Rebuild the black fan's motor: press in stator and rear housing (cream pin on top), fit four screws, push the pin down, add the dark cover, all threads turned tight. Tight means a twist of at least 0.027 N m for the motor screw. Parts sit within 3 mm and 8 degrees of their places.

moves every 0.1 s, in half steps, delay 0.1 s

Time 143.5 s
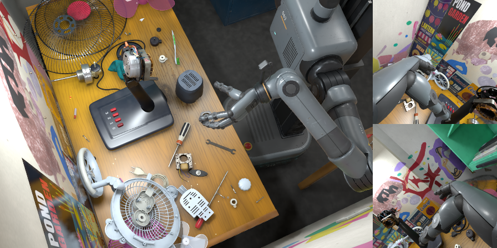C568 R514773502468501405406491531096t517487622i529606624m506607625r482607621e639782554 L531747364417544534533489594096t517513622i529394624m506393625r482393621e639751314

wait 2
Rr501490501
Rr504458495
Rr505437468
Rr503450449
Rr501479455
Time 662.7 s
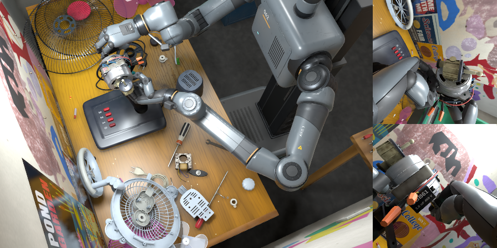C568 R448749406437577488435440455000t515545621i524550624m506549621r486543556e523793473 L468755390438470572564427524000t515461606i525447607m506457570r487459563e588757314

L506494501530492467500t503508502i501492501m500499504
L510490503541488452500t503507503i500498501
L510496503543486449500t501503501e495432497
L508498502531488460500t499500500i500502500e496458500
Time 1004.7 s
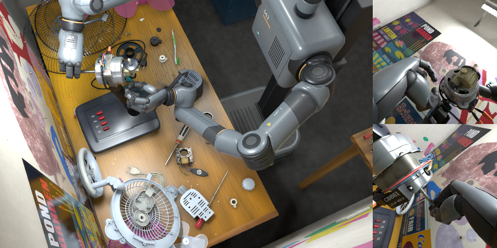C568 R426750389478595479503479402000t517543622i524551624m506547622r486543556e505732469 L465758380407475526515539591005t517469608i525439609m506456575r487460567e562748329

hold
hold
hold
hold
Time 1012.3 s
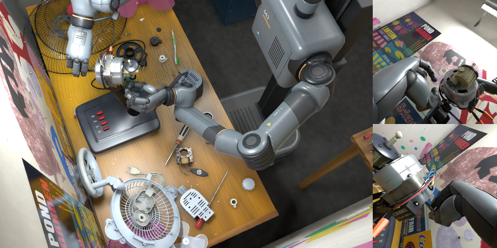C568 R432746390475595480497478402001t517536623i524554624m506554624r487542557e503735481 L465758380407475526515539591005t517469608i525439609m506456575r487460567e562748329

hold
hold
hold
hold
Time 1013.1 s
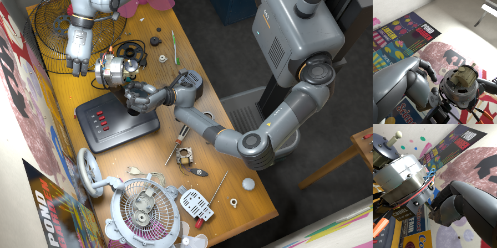C568 R432746390475595480497478402001t517536623i524554624m506554624r487542557e503735481 L465758380407475526515539591005t517469608i525439609m506456575r487460567e562748329

L501508498509508494500
L501514494517516484500e517486484
L501518491529526475500
L501518491537532471500
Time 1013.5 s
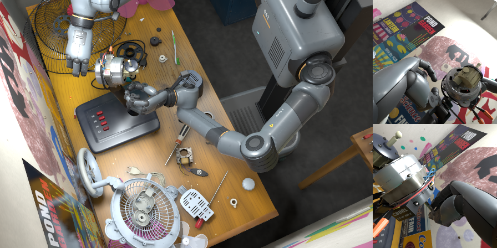C568 R432746390475595480497478402001t517536623i524554624m506554624r487542557e503735481 L465761379408481534529526592005t517469608i525439609m506456575r487460567e566746325

L502516492542536469500
L501510494545536469500
L501508494545536469500
L500504496545538469500
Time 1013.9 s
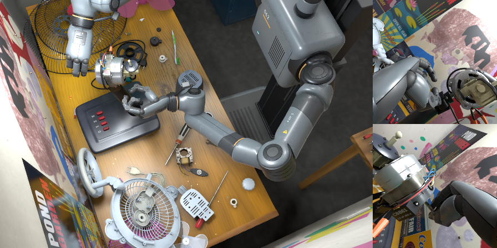C568 R432746390475595480497478402001t517536623i524554624m506554624r487542557e503735481 L466764379416488553554487583005t517469608i525439609m506456575r487460567e577741318

L499504497545538469500
L499502497544536470500
L498500496544536470500
L498500499542538469500
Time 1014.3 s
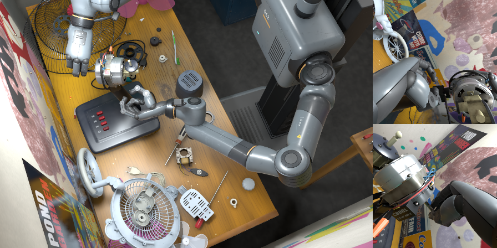C568 R432746390475595480497478402001t517536623i524554624m506554624r487542557e503735481 L466764379430484569566449555005t517469608i525439609m506456575r487460567e586740314

L498500499542538469500
L497502498542538469500
L498500496543538468500
L498498499545536469500
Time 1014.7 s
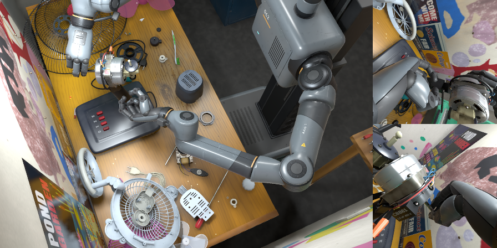C568 R432746390475595480497478402001t517536623i524554624m506554624r487542557e503735481 L466764379445476580560421517005t517469608i525439609m506456575r487460567e589753313

L499496502544536470500
L500498504543538472500
L500496504544538470500e461518518
L498498503544538470500
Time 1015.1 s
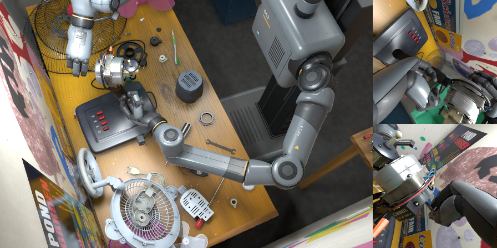C568 R432746390475595480497478402001t517536623i524554624m506554624r487542557e503735481 L466763379460460582538411475005t517469608i525439609m506456575r487460567e583760316

L497496505544538470500
L499496506543538472500
L499496506544540473500
L499498506546540474500
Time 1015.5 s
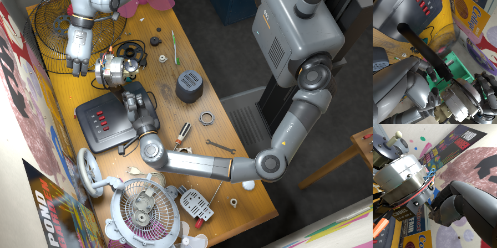C568 R432746390475595480497478402001t517536623i524554624m506554624r487542557e503735481 L466762380471441575507420440005t517469608i525439609m506456575r487460567e572764324

L498496508545540476500
L498496508545538480500
L495494509542536485500
L491494511536530491500
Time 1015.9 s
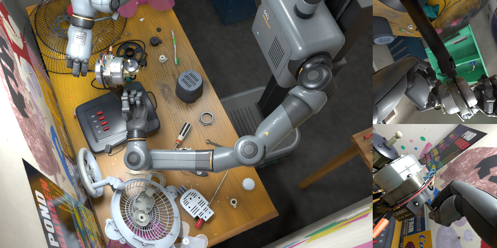C568 R432746390475595480497478402001t517536623i524554624m506554624r487542557e503735481 L465760381479422560476445420005t517469608i525439609m506456575r487460567e558770339

L487486513521518496500
L484480514
L490484508
hold
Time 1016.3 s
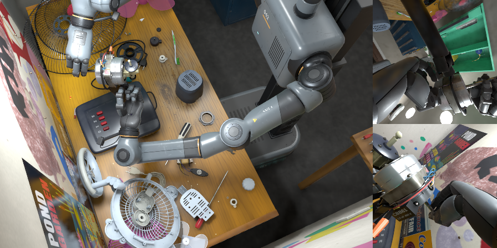C568 R432746390475595480497478402001t517536623i524554624m506554624r487542557e503735481 L463757383483418554468453418005t517469608i525439609m506456575r487460567e551769349

hold
hold
hold
Rt505530486i499487494m500483490r500501499
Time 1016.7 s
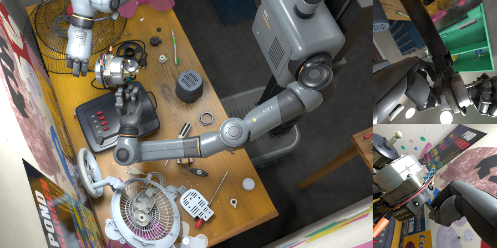C568 R432746390475595480497478402001t517536623i524554624m506554624r487542557e503735481 L463757383482418554468453418005t517469608i525439609m506456575r487460567e552769349

hold
hold
L500498500
hold
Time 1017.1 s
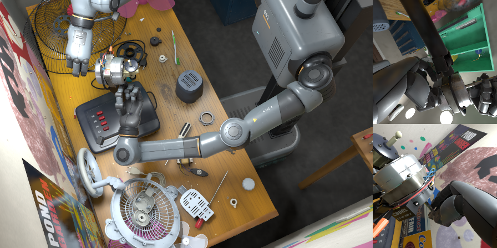C568 R432746390475595480497478402001t517536623i524554624m506554624r486543556e503735481 L463757383482418554468453418005t517469608i525439609m506456575r487460567e552769349

hold
L500500500
L500498500500498500500
L496492500498494499500
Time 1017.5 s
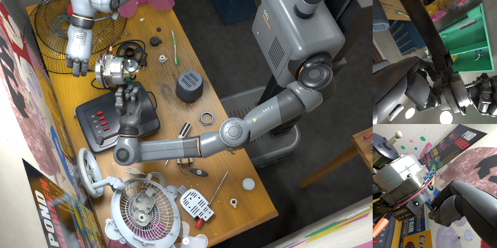C568 R432746390475595480497478402001t517536623i524554624m506554624r486543556e503735481 L463757383482418554469453417005t517469608i525439609m506456575r487460567e552769348

L493488500498494499500
L493488503
L496490507500498500500
hold
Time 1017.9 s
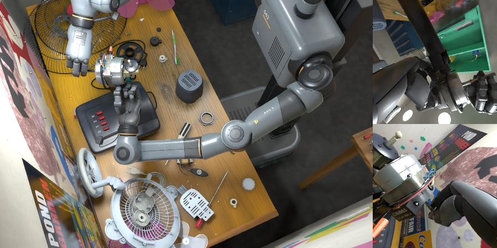C568 R432746390475595480497478402001t517536623i524554624m506554624r486543556e503735481 L461755384480418554471452417004t517469608i525440608m506456575r487460567e553769346

hold
hold
Li500499501
hold
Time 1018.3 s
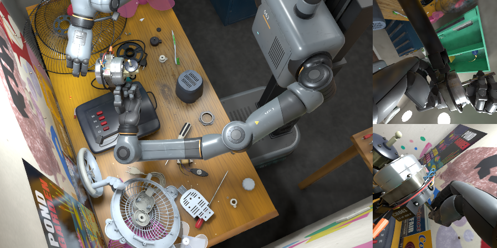C568 R432746390475595480497478402001t517536623i524553624m506554624r486543556e503735481 L461755384480418554471452417004t517468607i525440608m506456575r487460567e553769346

hold
hold
hold
hold
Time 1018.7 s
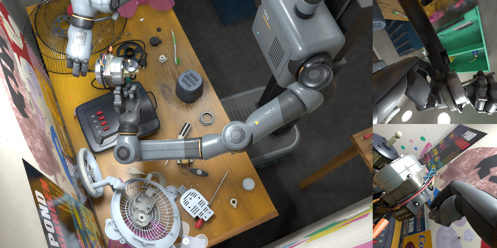C568 R432746390475595480497478402001t517536623i524553624m506554624r486543556e503735481 L461755384480418554471452417004t517468607i525440608m506456575r487460567e553769346

Lt501500500
Li500498501
hold
L499498502
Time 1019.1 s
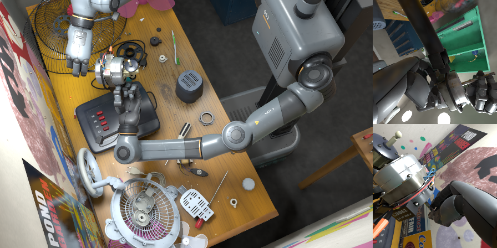C568 R432746390475595480497478402001t517536623i524553624m506554624r486543556e503735481 L461755384480418554471452417004t517468607i525440609m506456575r487460567e553769346

Li500498502
hold
hold
hold
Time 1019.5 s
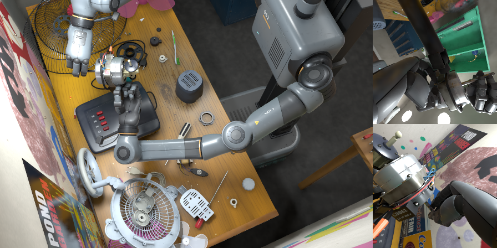C568 R432746390475595480497478402001t517536623i524553624m506553624r486543556e503735481 L461755383480418554471452417004t517468607i525439609m506456575r487460567e553769346

hold
hold
Ri499488495
Li500498501
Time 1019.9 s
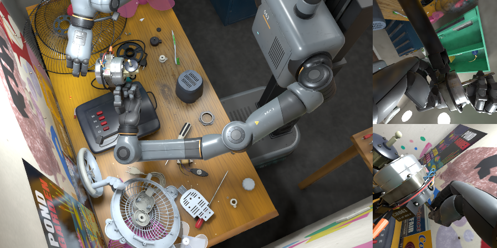C568 R432746390475595480497478402001t517536623i524553624m506553624r486543556e503735481 L461755384480418554471452417004t517468607i525439609m506456575r487460567e553769346

Lt500500501
hold
hold
hold
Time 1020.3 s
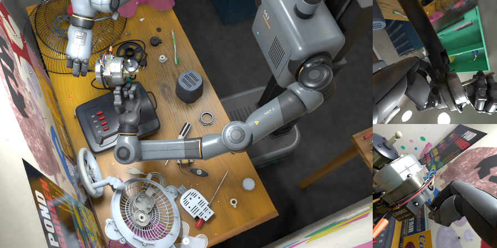C568 R432746390475595480497478402001t517536623i524553624m506553624r486543556e503735481 L461755383480418554471452417004t517468608i525439609m506456575r487460567e553769346

Lt501500500i500498501
Lt500495499i499504500
L499494506
L496494507i499505500
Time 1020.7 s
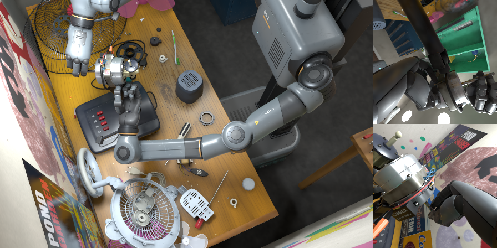C568 R432746390475595480497478402001t517536623i524553624m506553624r486543556e503735481 L461755384480418554471452417000t517465608i525442608m506456575r487460567e553769346

L497492505t501502500i500504501
Lt501502500i500504501
Li500504501
Li500504501
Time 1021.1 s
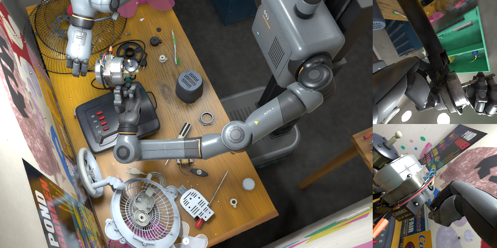C568 R432746390475595480497478402001t517536623i524553624m506553624r486543556e503735481 L461755384479418554471452417000t516467608i525446608m506456575r487460567e553769346

Lt502495498i500502499r500500499
Lt503483492i499511492m500500498r500500498
Lt506473484i499519484m500500497r500500497
Rt503531486 L501498503t506472482i498522482m500500497r500500497
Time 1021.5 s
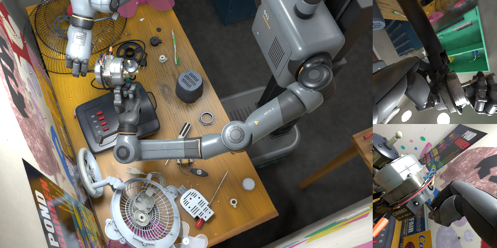C568 R432746390475595480497478402001t517536623i524553624m506554624r486543556e503735481 L461755384479418554471452417000t516463606i524448607m506456573r487460565e553769346

L501502503i498523481m500500497r500500497
L500502504t508475485i498524480m500500497r500500497
Lt508481490i499518486m500500497r500500497
R497502493 L498500492i499516488m500500497r500500497
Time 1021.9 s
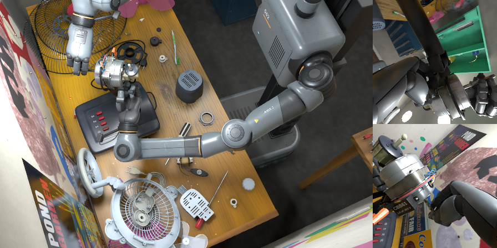C568 R432746391475595480496478403001t517536623i524554624m506553623r486543556e503735481 L461755386480418554471452417000t514449601i524459601m506456569r487460561e552769347

L500500488t508482489i499516487m500500497r500500497
R502500492 Lt508483488i499516484m500500497
Li499517483m500500497r500499498
Lt509484488
